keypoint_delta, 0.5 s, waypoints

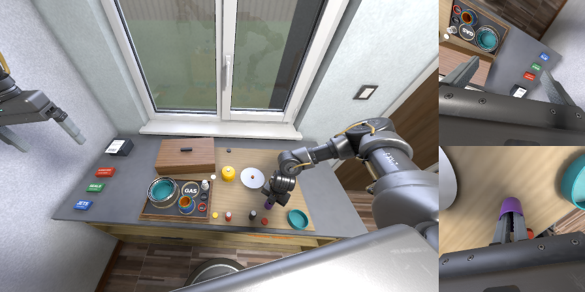R 251 717 301, 0 100 0, 78 0 -62, 8. L -413 255 257, 0 100 0, -98 0 -22, 110. Base. Camera 777, 0 72 69, 100 0 0

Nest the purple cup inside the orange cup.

R498474500495499503502499497 L500500500
